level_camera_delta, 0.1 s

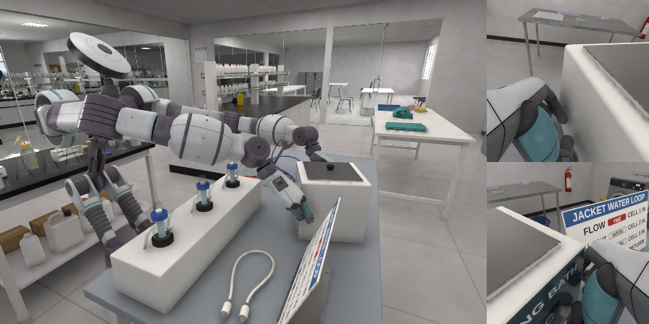R 181 427 695, 45 86 22, 28 9 -95, 12, tips 8 37 130, 25 83 136, 8 56 79. L 309 440 875, -25 81 -54, -96 -17 21, 11, tips 24 -37 133, 25 -83 136, 8 -55 93. Base. Camera 1360, -1 33 94, 100 2 0

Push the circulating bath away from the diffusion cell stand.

R514506518500499500488t517512497i503484493m500500499 L508507485501502501505t500500500i498491504m500500500 B500500500
